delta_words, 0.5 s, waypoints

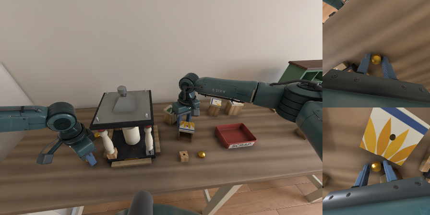R 105 439 428, 1 100 0, -90 0 -43, 39. L -261 440 250, 0 100 0, -79 0 62, 34. Base. Head -7 39. Camera 456, 0 63 78, 100 0 0

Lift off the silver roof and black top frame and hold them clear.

R up 76 cw 2 open 1 L left 3 up 106 away 48 tipaway 10 tipright 4 open 6 B500500500 E501500
